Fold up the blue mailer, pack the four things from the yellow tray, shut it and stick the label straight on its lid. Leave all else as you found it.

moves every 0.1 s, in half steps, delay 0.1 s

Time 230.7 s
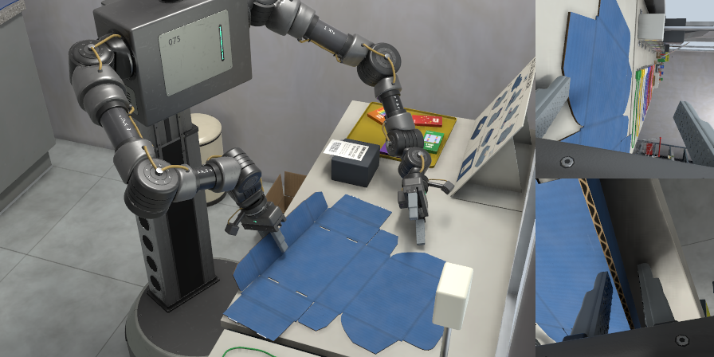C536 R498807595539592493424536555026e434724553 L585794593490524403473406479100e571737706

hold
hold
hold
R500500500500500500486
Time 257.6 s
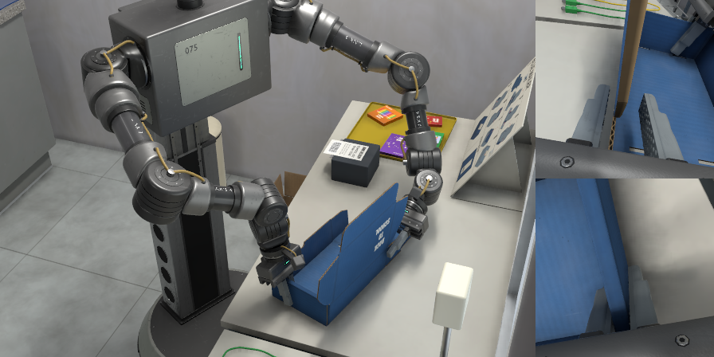C536 R505808550521596482436500423009e443713535 L560795576440531426422500563030e586726671

L550476549503500497500e527472550
L563472561503500497500
L563476554507496495482
L562494531521476487500e526448548
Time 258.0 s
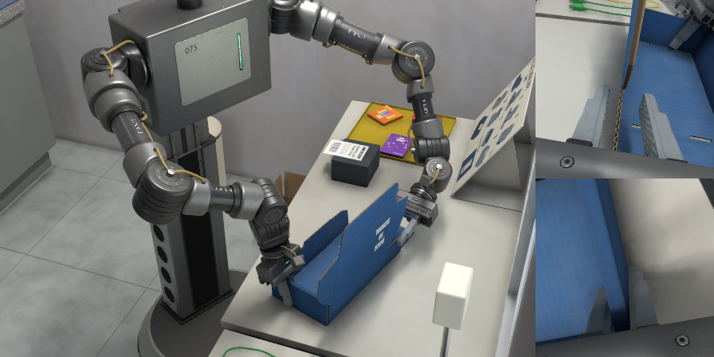C536 R505808550521596482436500423009e443713535 L569791584441533426422500563030e590721680

L556512505533458480480e522446543
L531534485539454480500e510464509
L505548474538458482495
L477548481530464488500
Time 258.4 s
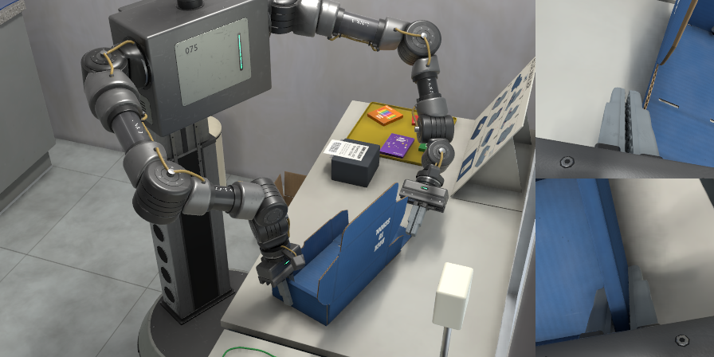C536 R505808550521596482436500423009e443713535 L579793587464553423409499542003e594712686

L458536498520470492500
L439516520513470495500
L423502529506468500500
L415496509501464502500
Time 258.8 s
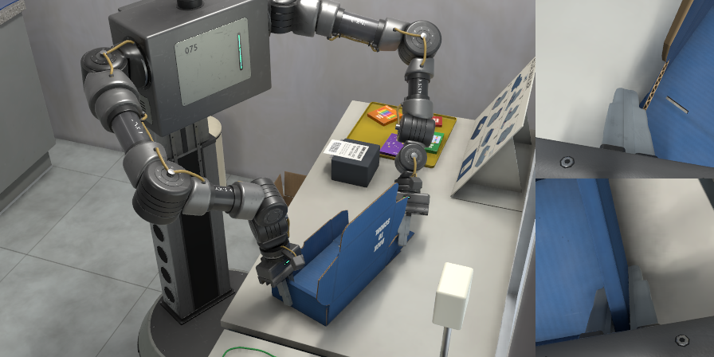C536 R505808550521596482436500423009e443713535 L572799587486567427402501519000e594711684

L419492481500462500500e485528457
R503506501 L430488451500470500500e477522427
L448488430498482501500e472514416
L476494425498492501500e474504426
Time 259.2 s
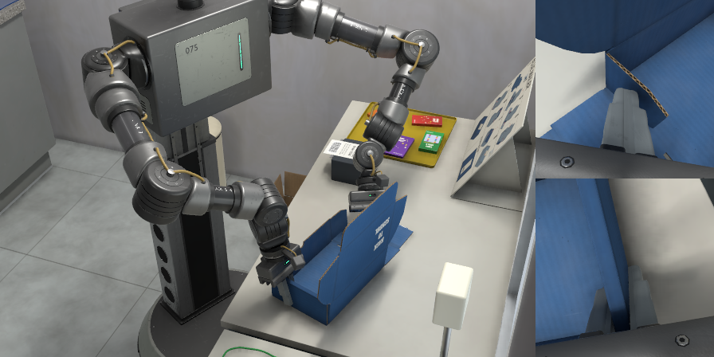C536 R505808550521596482437500423009e443713535 L556797585504568427400501495000e591715677

L498500436
L506500461
L505500491
L508498536
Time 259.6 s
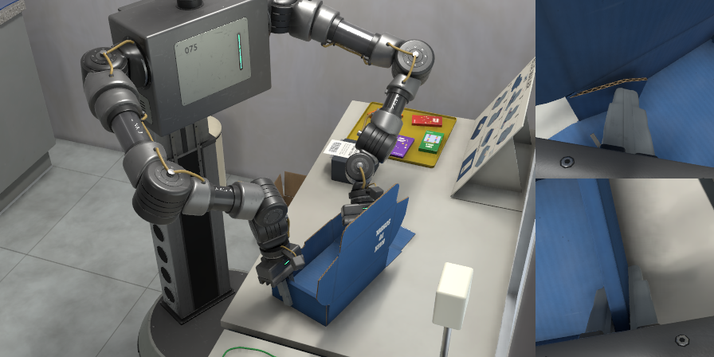C536 R505808550521596482436500423009e443713535 L554797573507568427400501491000e587716665

L515498574
L514496598502504506500
L505496604503508512500
L493492606505512517500
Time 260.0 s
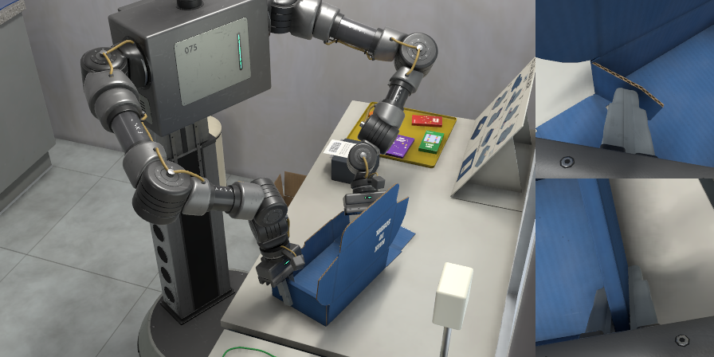C536 R505808550521596482436500423009e443713535 L556796585505568427400499492000e591715677

L482492609507518523500e520472602
L467486606507520527500e514466594
L454484600508520529500e505480591
L441488593509520529500e500492584
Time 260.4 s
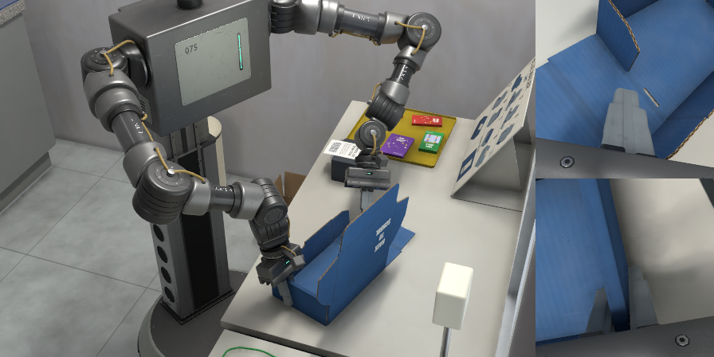C536 R505808550521596482436500423009e443713535 L552794608487570430401484503000e596710698

L433498579511518528500
L432520540512514523500
L442540500513510516500
L469546467513506510500
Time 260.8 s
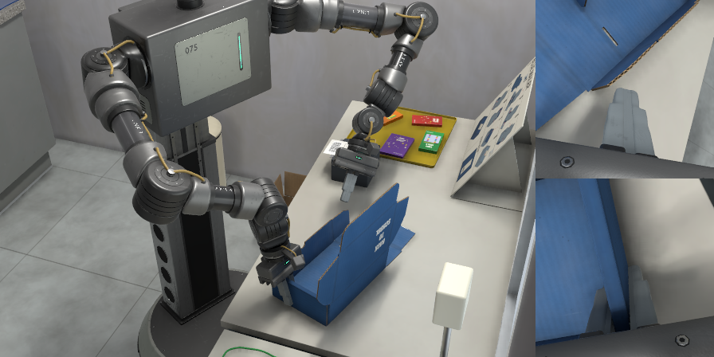C536 R505808550521596482436500423009e443713535 L540793624466571438407466512000e595710709

L502536447508502503500
L532516435
L545500430502500499500
L532492420e497486434
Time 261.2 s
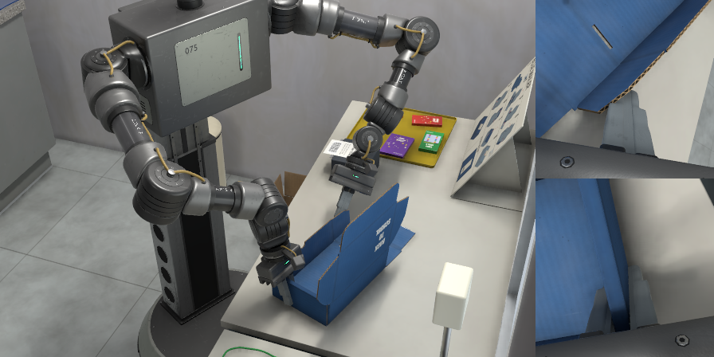C536 R505808550521596482436500423009e443713535 L538801614461573443409461512000e595714696

L504494414e492492421
L470496421
L445500438
L436504465
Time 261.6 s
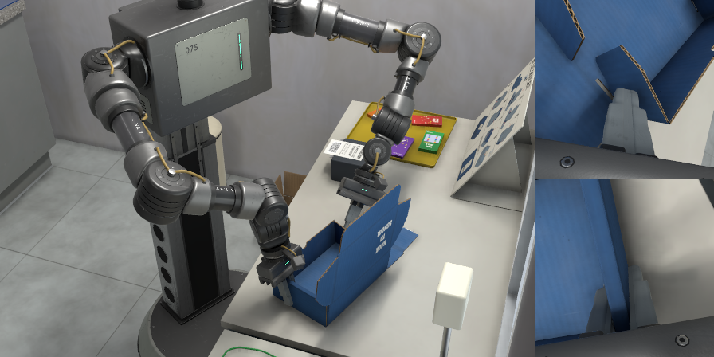C536 R505808550521596482435500424009e443713535 L539799598461573444409461512000e593712681

L441504487
L462502498
hold
L496502502
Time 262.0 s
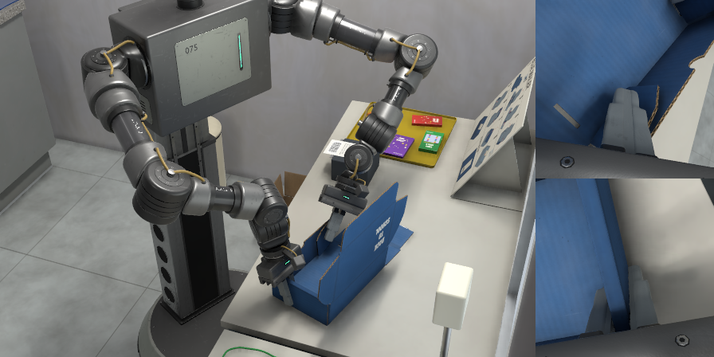C536 R505808550522596482437500422009e443713535 L528800593462573443408462512000e590716674

hold
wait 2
L506502504
L532500515
L563498526
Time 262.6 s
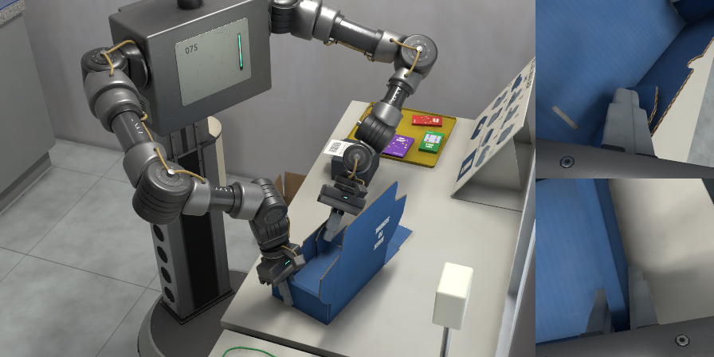C536 R505808550522596483437500422009e443713535 L528800594462573443409461512000e590716674

L582496538497500499500
L582498547494500496500e519476568
L580500558490500491500e516482582
L574502565488500487500e511488591
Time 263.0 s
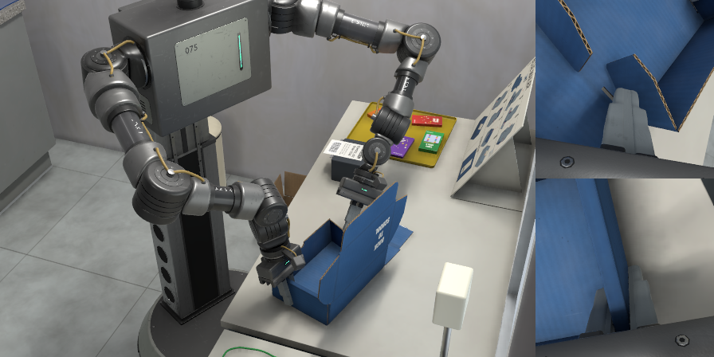C536 R505808550522596482436500423009e443713535 L543799601463572442408463513000e594712686

L576508571488498487500e506492595
L579510567490498487500
L586512562491496484500
L583514555494494485500
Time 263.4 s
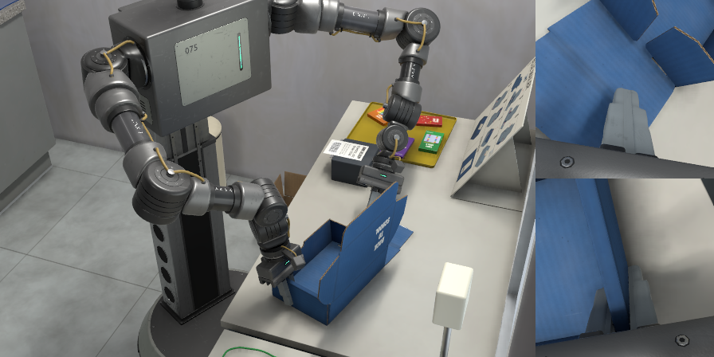C536 R505808550522596482436500423009e443713535 L559801615470571436405473515000e596710705

L572524549495494489500
L552532537497496493500
L530524520
L509510507
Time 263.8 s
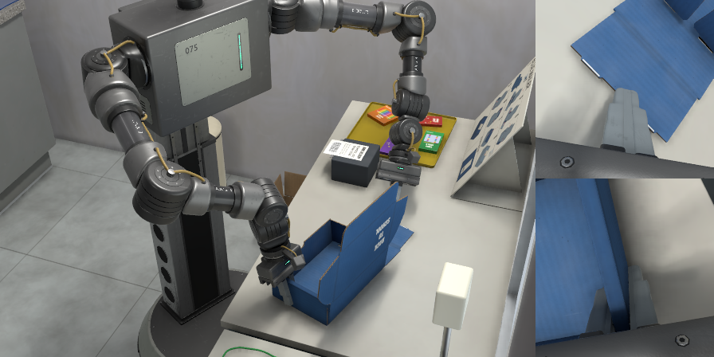C536 R505808550521596482436500423009e443713535 L574805625478570432403481512000e594710716

hold
hold
hold
hold
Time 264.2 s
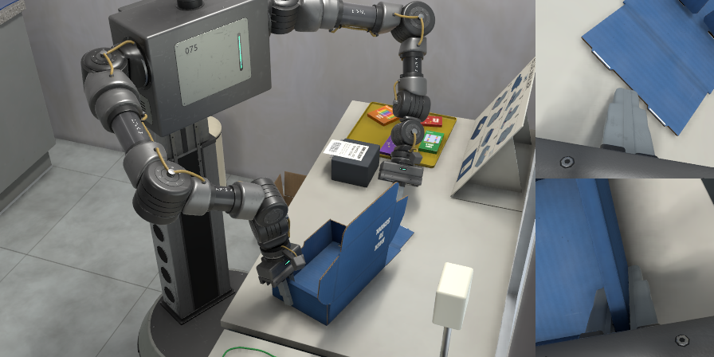C536 R505808550521596482436500423009e443713535 L575806626479570432402482512000e594711716

L500500496
hold
hold
hold
R500506500505502496500 L499502503
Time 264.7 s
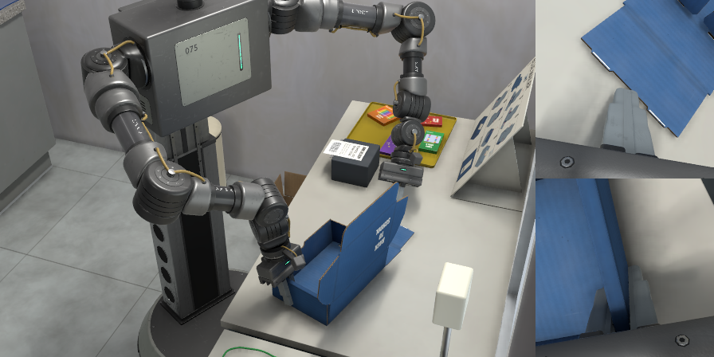C536 R505808550521596483436500423009e443713535 L575806626479570432402482512000e594711716

R500506500510502492500 L497504503
R500506500513500488500 L497504503500498500500
R499506498511500489500 L499504503
hold
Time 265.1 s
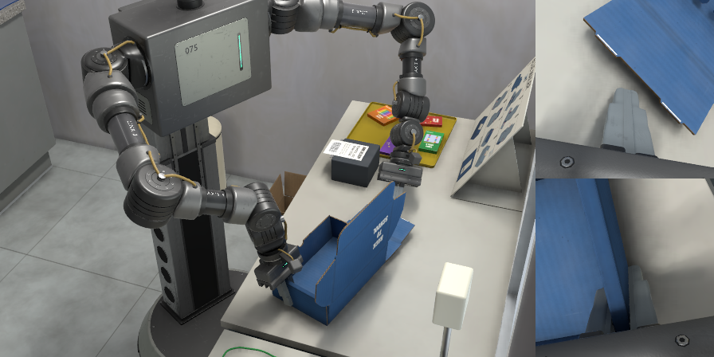C536 R505808550526596489436508423009e439714533 L575807626479570432402482511000e594711716

R500506500503502497500
hold
hold
L484500481
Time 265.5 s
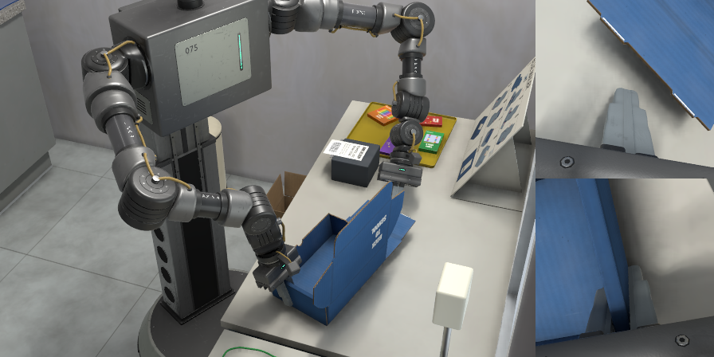C536 R505808550528596490436511424009e436714532 L575807627479570432402482511000e594712717

L466500460501500502500
L459498447505494513500e505506448
R500506500500500500500 L462492449511488526500
R502506504497500503500 L465476452516480539500
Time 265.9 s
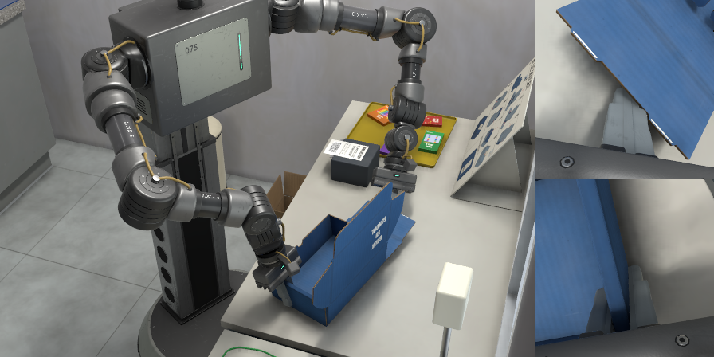C536 R505808549527596489436510424009e436714532 L569807620477571433403476507000e595713711

R506506510495498504500 L467464455523474547510
R506506510493498505500 L478456461527466550500
R506506509493496505500 L484452466526458548527
L488456470524450542500
